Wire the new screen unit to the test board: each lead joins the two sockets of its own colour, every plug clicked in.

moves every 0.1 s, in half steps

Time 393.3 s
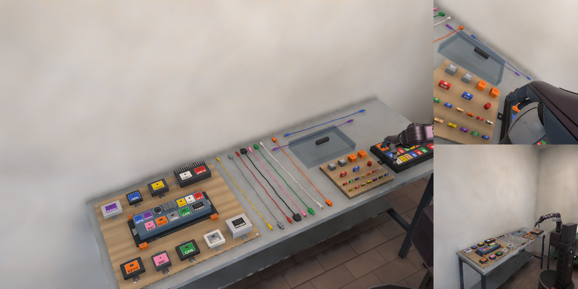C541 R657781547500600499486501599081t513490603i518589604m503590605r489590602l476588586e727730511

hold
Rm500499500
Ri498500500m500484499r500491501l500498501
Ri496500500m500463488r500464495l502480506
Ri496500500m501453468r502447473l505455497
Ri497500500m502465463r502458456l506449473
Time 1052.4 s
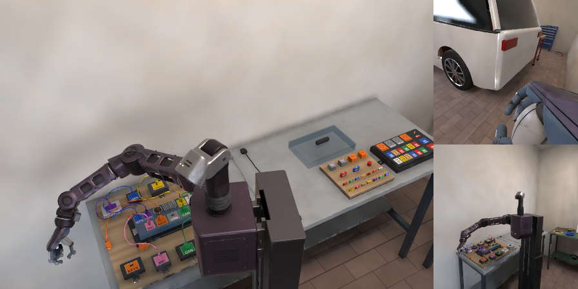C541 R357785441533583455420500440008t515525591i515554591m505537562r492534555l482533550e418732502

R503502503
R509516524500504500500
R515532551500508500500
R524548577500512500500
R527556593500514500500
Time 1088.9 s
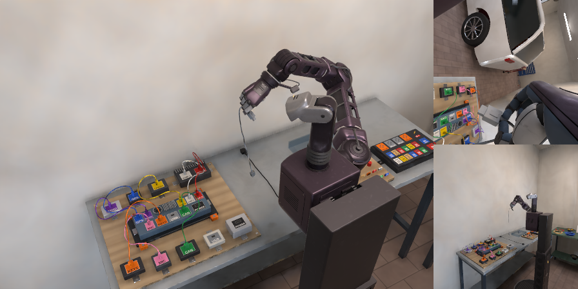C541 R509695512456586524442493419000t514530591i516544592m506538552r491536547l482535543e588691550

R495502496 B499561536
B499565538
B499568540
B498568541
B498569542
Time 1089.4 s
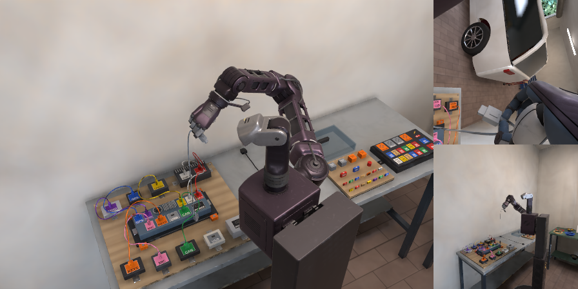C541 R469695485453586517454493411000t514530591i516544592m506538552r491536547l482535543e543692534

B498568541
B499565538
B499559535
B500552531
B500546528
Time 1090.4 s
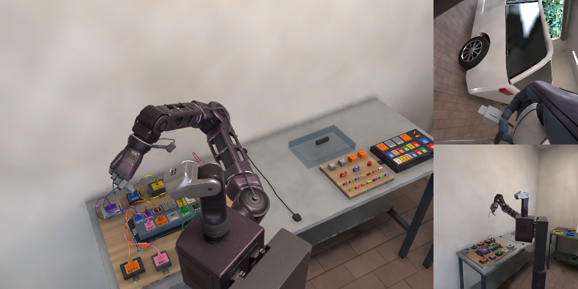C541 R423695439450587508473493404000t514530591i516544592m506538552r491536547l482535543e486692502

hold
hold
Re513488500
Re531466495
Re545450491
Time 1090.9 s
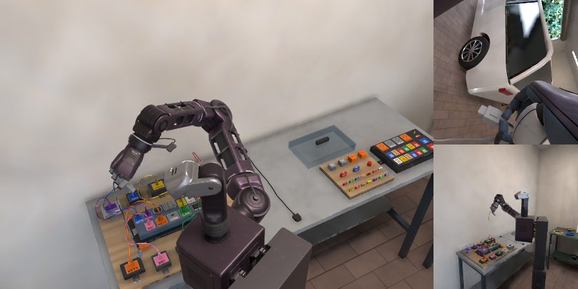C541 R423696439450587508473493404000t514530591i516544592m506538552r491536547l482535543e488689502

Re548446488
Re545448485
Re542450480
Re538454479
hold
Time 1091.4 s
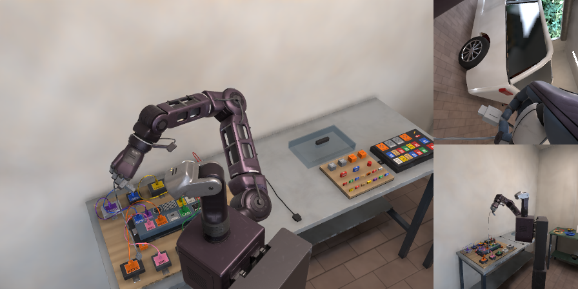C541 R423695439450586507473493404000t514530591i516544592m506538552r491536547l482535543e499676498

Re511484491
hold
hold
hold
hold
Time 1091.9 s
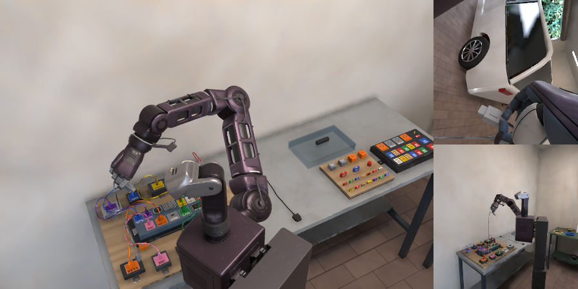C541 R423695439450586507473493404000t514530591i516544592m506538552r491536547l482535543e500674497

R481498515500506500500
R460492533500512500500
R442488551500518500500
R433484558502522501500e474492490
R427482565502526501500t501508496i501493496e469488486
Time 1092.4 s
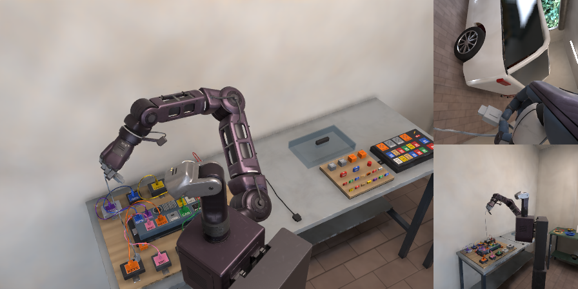C541 R414693448451587512463492407000t514530591i516544592m506538552r491536547l482535543e496675496

R425482564502526501500t502509495i502492495e465490485
R425482564500524500500t502510495i502491494e459494483
R425482564500524500500t502512494i502490493e456494480
R425482564501524503500t502513493i503489493e454494479
R428482561501524503500e451496476
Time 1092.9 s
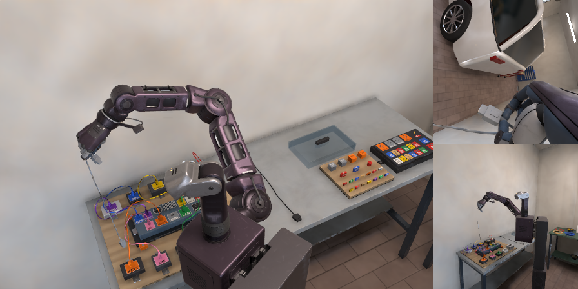C541 R396688465455587522445493417000t514531591i516544592m506538552r491536547l482535543e486673492

R439486554502520501500e455498477
R453488542502516501500
R472494522501510503500
R489498507
Rt502509495i502492495
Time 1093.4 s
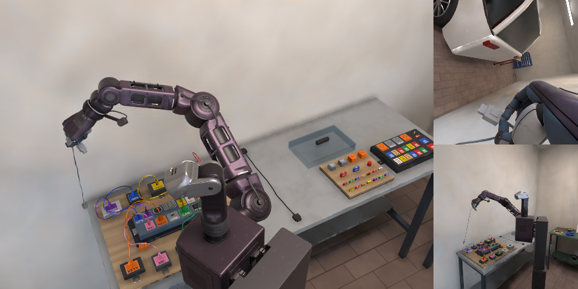C541 R386686474458586527436492424000t514531591i516544592m506538552r491536547l482535543e478673488

Rt501506497i501494497
hold
hold
hold
R499500496
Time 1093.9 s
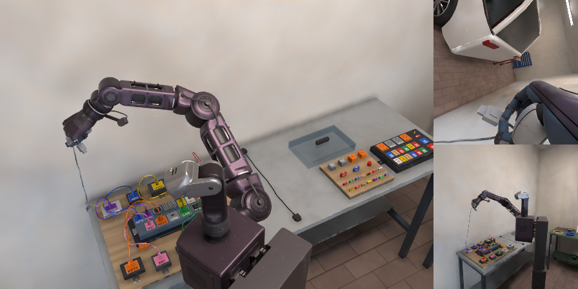C541 R386686474457586527436492424000t514530591i516544592m506538552r491536547l482535543e479673488

hold
hold
R501500498
hold
hold
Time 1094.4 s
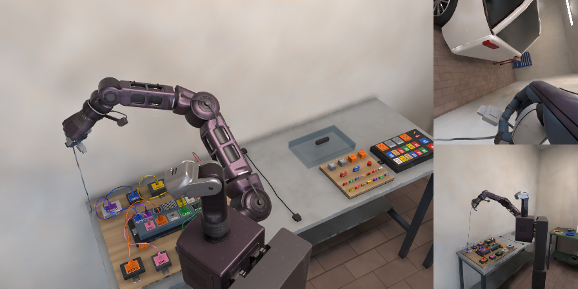C541 R386686474457586527436492424000t514530591i516544592m506538552r491536547l482535543e478673488

hold
hold
hold
hold
hold
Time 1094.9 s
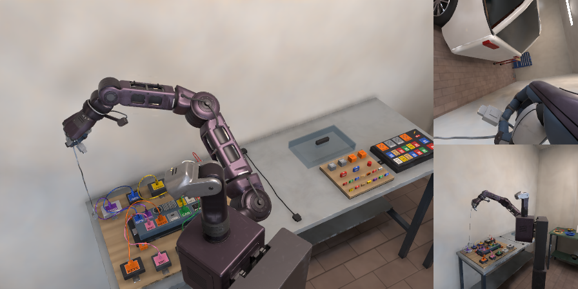C541 R386686474457586527436492424000t514530591i516544592m506538552r491536547l482535543e479673488

hold
hold
hold
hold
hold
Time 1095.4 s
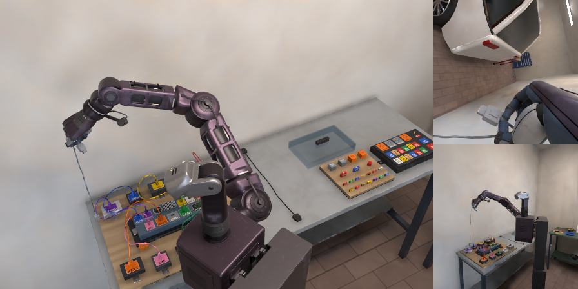C541 R386686474457586527436492424000t514530591i516544592m506538552r491536547l482535543e478673488

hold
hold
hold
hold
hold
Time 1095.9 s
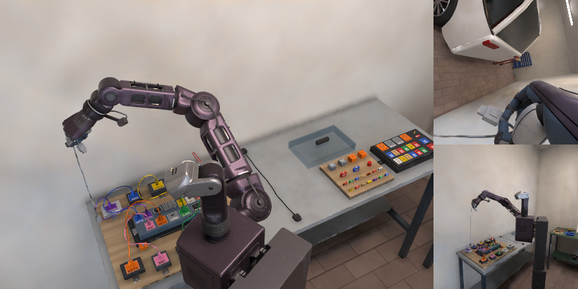C541 R386686474457586527436492424000t514530591i516544592m506538552r491536547l482535543e478673488

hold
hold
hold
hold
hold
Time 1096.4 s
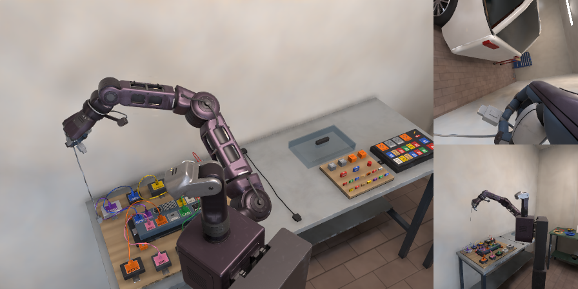C541 R386686474457586527436492424000t514530591i516544592m506538552r491536547l482535543e479673488

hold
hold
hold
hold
R499510489
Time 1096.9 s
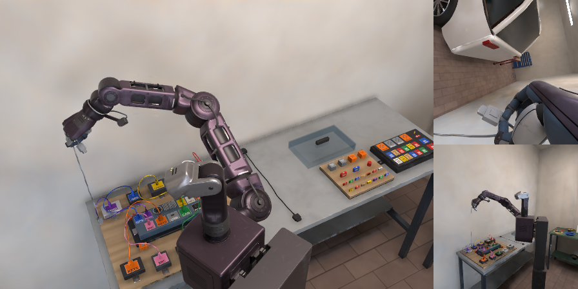C541 R386686474457586527436492424000t514530591i516544592m506538552r491536547l482535543e478673488

R496520480
R492534479
R488544484
R478552489
R472558489e481516500
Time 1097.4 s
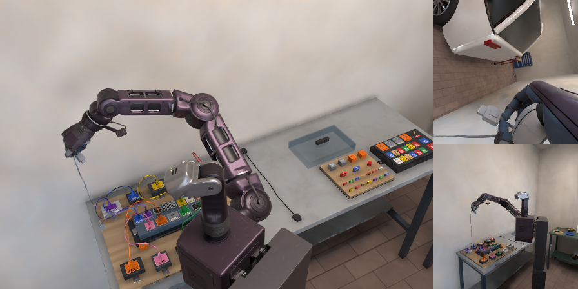C541 R383694470457586528436492424000t514530591i516544592m506538552r491536547l482535543e477675489

R473564487e481516500
R482564486
R499564491
R513562498
R520562502
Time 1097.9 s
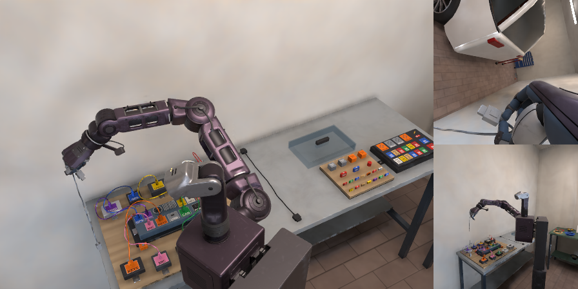C541 R380710468457586528435493424000t514530591i516544592m506538552r491536547l482535543e476679492

R520562504e517512518
R509562505
R497560510
R490554526
R484544543
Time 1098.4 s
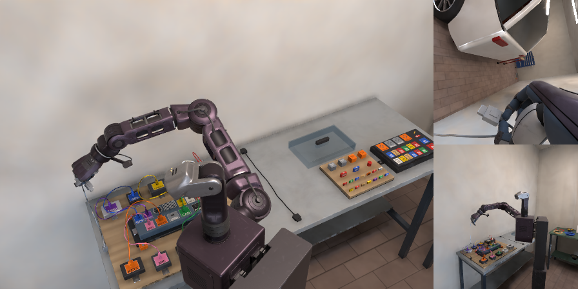C541 R382723470457586528436493424000t514530591i516544592m506538552r491536547l482535543e477685496

R482534557502502501500
R482532562506504502500
R480536563510510507500e496520507
R479540565513514511500e497510503
R479542565517516512500
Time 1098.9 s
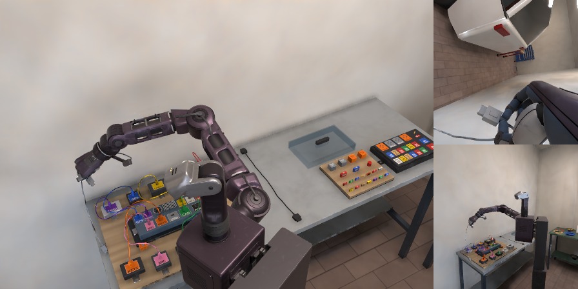C541 R377733487456583534432494427000t514530591i516544592m506538552r491536547l482535543e476692498

R480542567519518512500
R477540572517518514500t501508496i501493496
R474538580517518514500t502509495i502492495
R473538584517518512500t502511494i502491494
R473536584517516512500t502512494i502490494
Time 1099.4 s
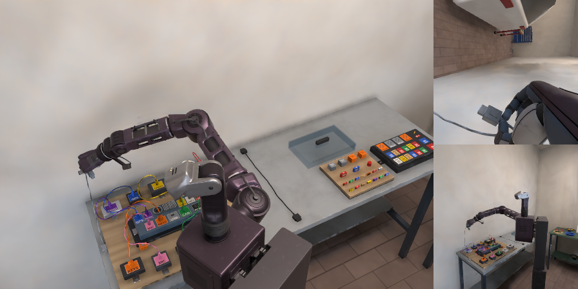C541 R371743506455572552422496438000t514531591i516544592m506538552r491536547l482535543e473696498

R475546578517516514500t502513493i503489493e475544498
R477560572517516514500e478568503
R481578559517516512500i503488492e481594507
R489590547517516512500
R520594530515516511500
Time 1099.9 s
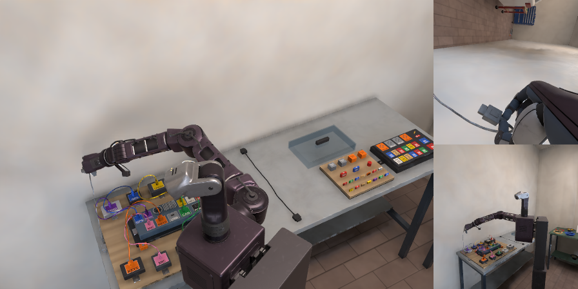C541 R366758523456559567415496448000t514531591i516544592m506538552r491536547l482535543e468714499

R553584513513514511500
R585558496511512510500t502511494i502490494
R604536483510508507500t501508496i501493496
R611526475508506507500t501509495i501492495
R612524471507506504500t502510494i502491494
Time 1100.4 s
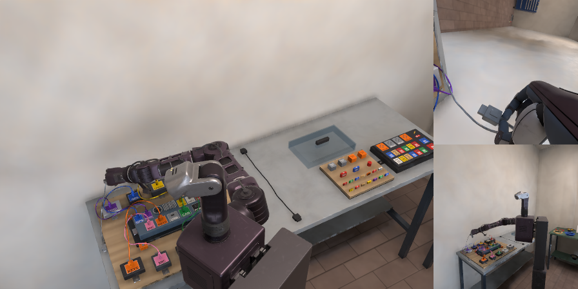C541 R384771523459551575411494455000t514531591i516544592m506538552r491536547l482535543e490736506

R612524471507506504500t502511494i502490494e604530510
R612524471507506504500t503512493i500489493e601522505
R613528469507506504500t503513493
R613528469505506504500
R610528470505506504500
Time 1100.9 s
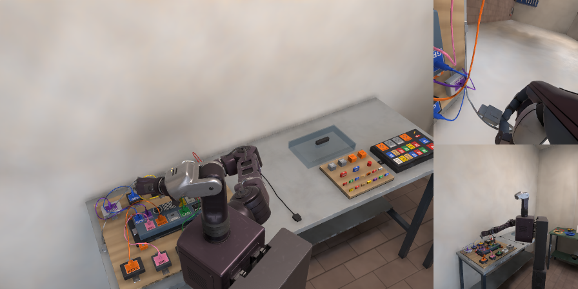C541 R414777516461545580409492460000t514531591i516544592m506538552r491536547l482535543e515743507

R610530470506506502500
R602544472506504502500
R585556477506504502500
R553568486e533516483
R521566492t502509495i502492495
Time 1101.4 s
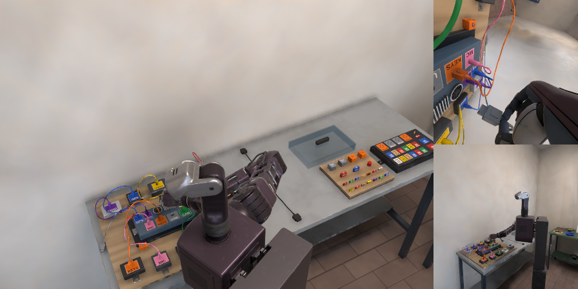C541 R436787511463541584407491463000t514531591i516544592m506538552r491536547l482535543e533746502

R503546497t502508496i502493496
Rt502506497i501494497
hold
R498500499
hold
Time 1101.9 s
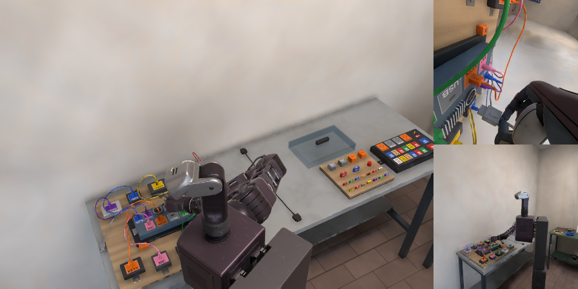C541 R437794510463540584407492463000t514530591i516544592m506538552r491536547l482535543e532748501

R496510501500502500500
R495530503499508502500
R492546504499512504500
R492552504499512504500
R493540502499510504500
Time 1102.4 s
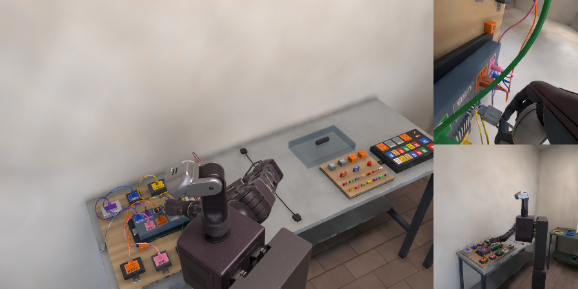C541 R436801512468540586405489469000t514530591i516544592m506538552r491536547l482535543e529754499

hold
hold
hold
R501504498501500498500
R501506498501500496500
R501508498501500496500
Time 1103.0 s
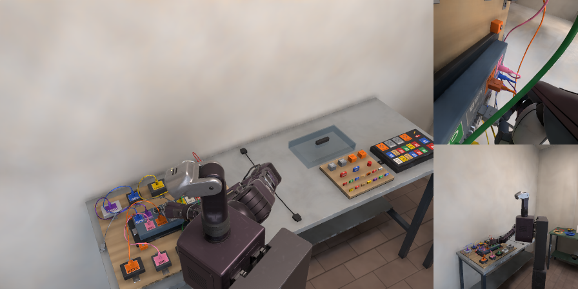C541 R436804512470540586405489472000t514530591i516544592m506538552r491536547l482535543e528756498

R501508498501500496500
R501508496
R502508492
R501508490
R501508490t501508496
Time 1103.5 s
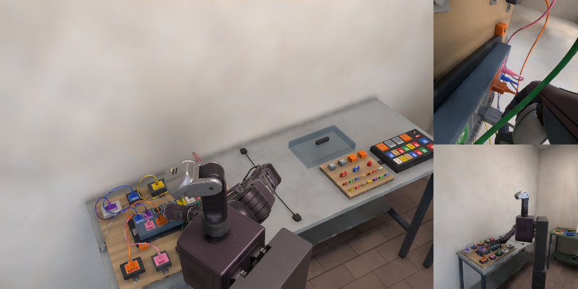C541 R437806511470540587405491472000t514530591i516544592m506538552r491536547l482535543e528757498

Rt502509495i502492495
Rt503510494i502491494
Rt503511494i502490493
Rt503513493i502489493
Ri502488492
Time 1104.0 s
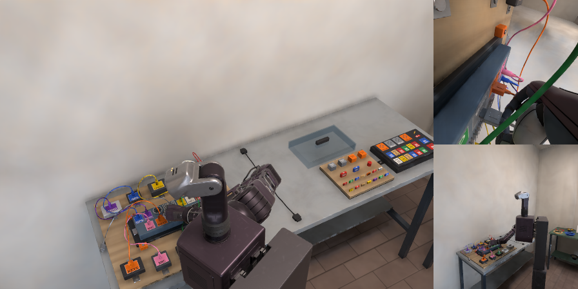C541 R437806510470540587405491472000t513531591i516544592m506538552r491536547l482535543e528757498

Ri502488492
Rt503513492
R503506499500500500500
R503510497501500504500
R503514497
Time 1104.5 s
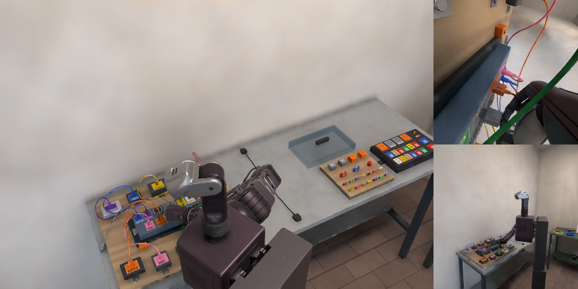C541 R437806510470539587405489472000t512531591i516544592m506538552r491536547l482535543e528758497

R503520497499500504500
R503522499
hold
R504520499
hold
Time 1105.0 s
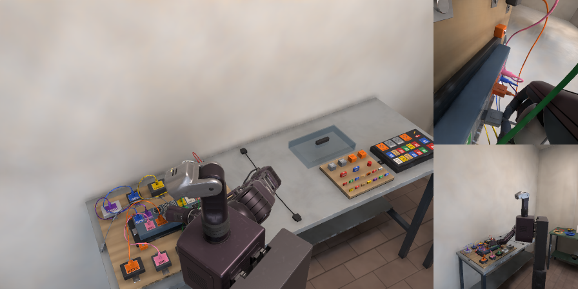C541 R437807510469539587405487472000t511532590i516545592m506538552r491536547l482535543e528759497

hold
hold
R504518499497500503500
R506520500495500509500
R506522500495500509500
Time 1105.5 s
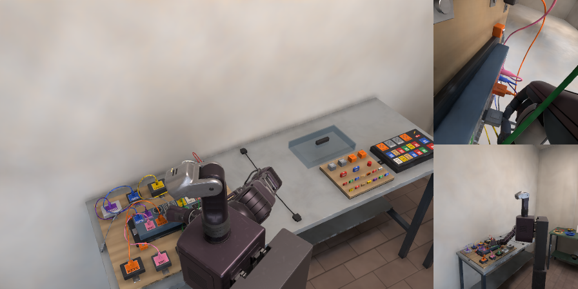C541 R437807510467538587406483472000t511532590i516545592m506538552r491536547l482535543e528759496

R506526500496500507500
hold
hold
hold
R504508501t504510494i502489493m500500501
R504500501t504504497i501496496m499499504r500500501l501499503
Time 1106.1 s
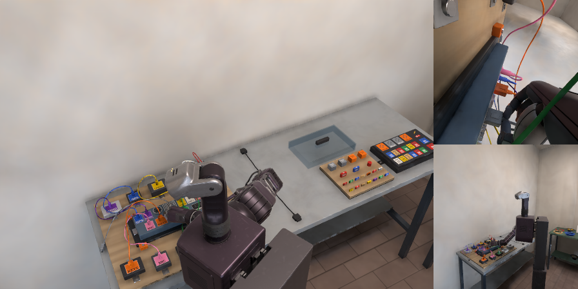C541 R437808510466538586406480472000t511532590i516545592m506538552r491536547l482535543e529760496

R504500501t503497500i499504499m499499507r500499505l501498505
Rt503494500i499507500m500501507r500498508l501498506
Rt502494501i499506501m500501504r500499506
Rt501494501i499505500m500500502l500499502
Ri500501500m500500501l500500501
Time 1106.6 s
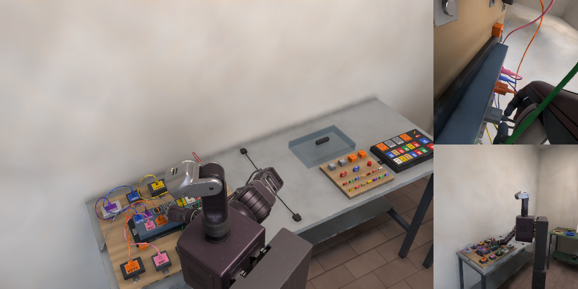C541 R438808510467539586406480472006t515526590i515553592m505537560r491534555l482533549e530759496

Rt500499500m500500501r500500501
Rt500501500i500499500m500500501
hold
hold
R498500499m500500501
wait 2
R506492483
R510482468e507490504
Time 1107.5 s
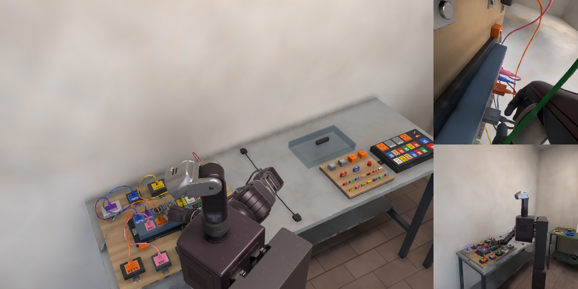C541 R438807509467539586406480472006t515526590i515553592m505537562r491534555l482533550e530759496

R514468463
R512456468
R506436481
R501420492
R499422497
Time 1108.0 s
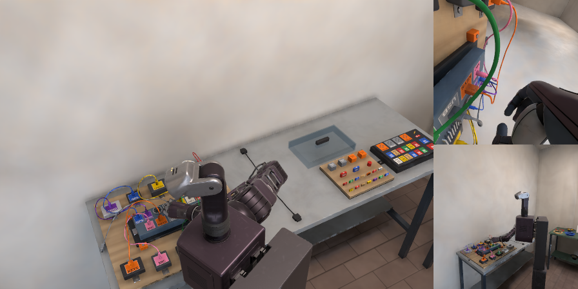C541 R440794504467539586406480472006t515526590i515553592m505537562r491534555l482533550e533754498

R499436497
R499462497
R498484499
hold
hold
hold
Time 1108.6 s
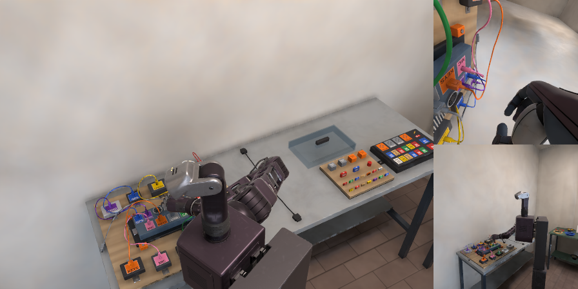C541 R440785504467539586406480472006t515526590i515553592m505537562r491534555l482533550e534750499

B500499504
B502492515
B505483530
B507474545
B509467557
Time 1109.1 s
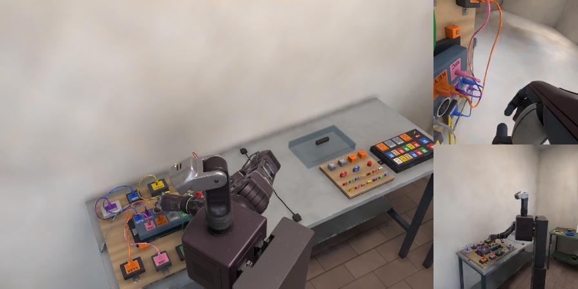C541 R433785505458539582409480463006t515526590i515553592m505537562r491534555l482533550e528750508

B511462565
B512460570
B511460570
B511461568
B510466561
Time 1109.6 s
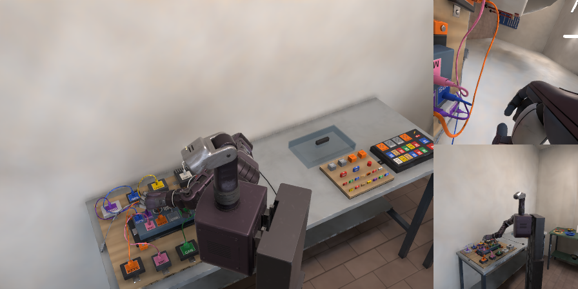C541 R414786506438539568422480441006t515526590i515553592m505537562r491534555l482533550e506750533

B508472550
B506479537
B503488522
hold
hold
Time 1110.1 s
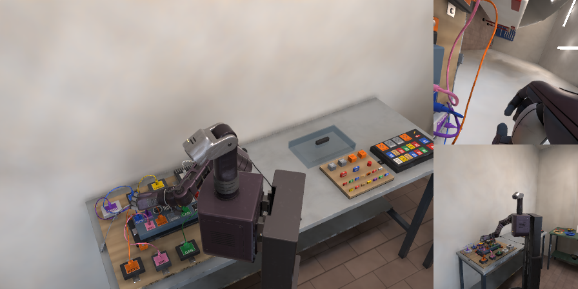C541 R406786504432539562428480434006t515526590i515553592m505537562r491534555l482533550e493750542

hold
hold
hold
hold
hold
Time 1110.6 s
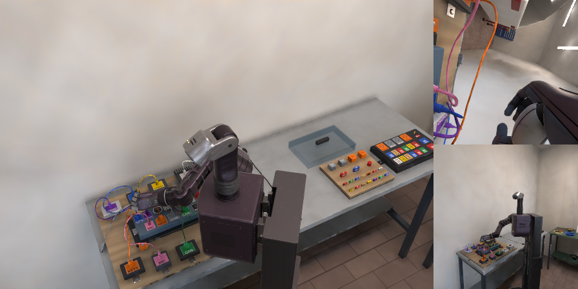C541 R407786504432539562428480434006t515526590i515553592m505537562r491534555l482533550e493750542

R495502496491500495500t500498500i500501500
R489502496483502488500
R480502496476502482500i500501500
R478504495471502478500
R477504495469504478500
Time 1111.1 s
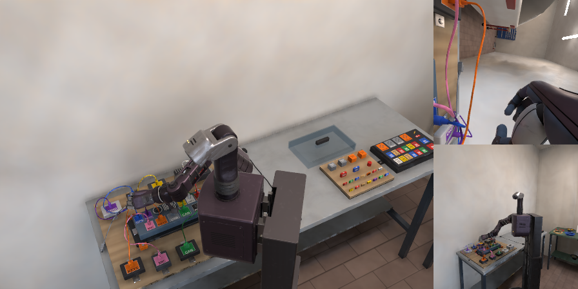C541 R403787504439557555424479438009t515524590i515554592m505537562r491534555l482533550e491748543

R477504495467504479500
R477504495467504479500
R476504496468504477500
R476504496468502477500
R477504495468502477500
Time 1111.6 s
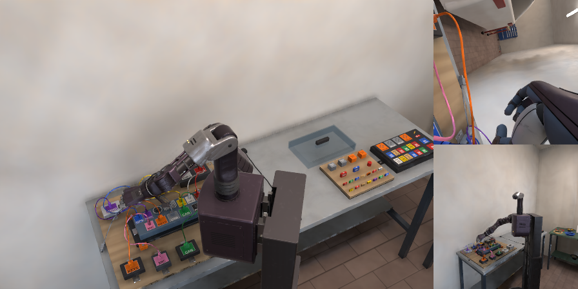C541 R398789502454580537418477447009t515524590i515554592m505537562r491534555l482533550e486744543

R477504495468504477500
R476506496468504477500
R476506496468504477500
R476506496467504479500
R476506496467504479500
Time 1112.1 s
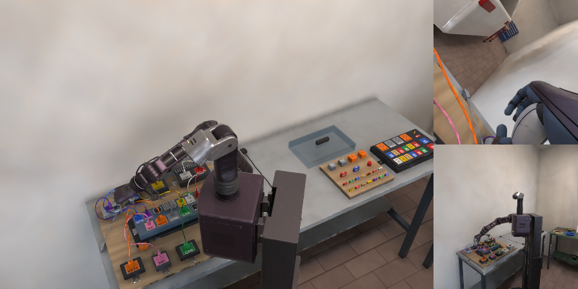C541 R393790501471595514412480456009t515524590i515554592m505537562r491534555l482533550e480741543

R478508497468502477500
R478508497468502477500
R476508496468504477500
R475508498468504477500
R476508496468504477500e466490489
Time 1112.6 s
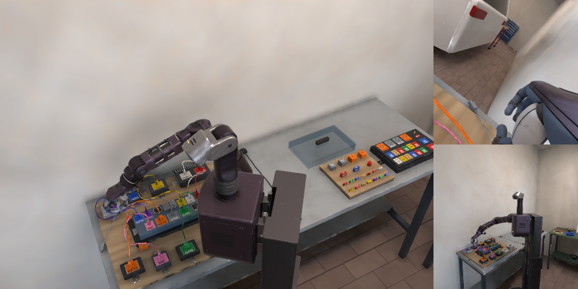C541 R387792500490599487408486463009t515524590i515554592m505537562r491534555l482533550e472738542

R475508498468504477500
R476508496468504477500
R478514497468504477500
R478518497467504479500
R476528496467504479500
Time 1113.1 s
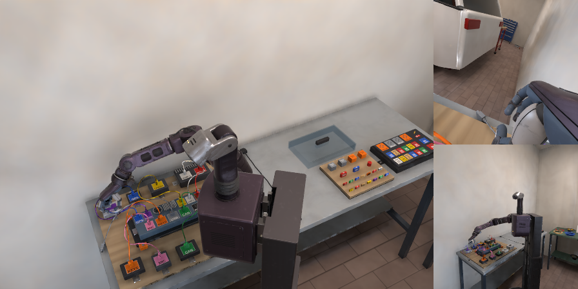C541 R382795499506593463405494468009t515524590i515554592m505537562r491534555l482533550e464741537

R478542495469504479500
R483568494476504484500
R489590496485502489500
R494592498494502494500
R498576499
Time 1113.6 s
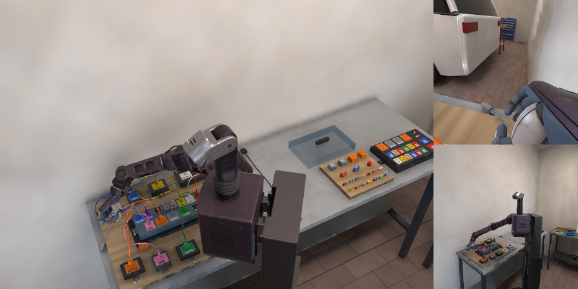C541 R379811498516583446404500471009t515524590i515554592m505537562r491534555l482533550e455753525

R501546498
hold
hold
R500500500500500500500
hold
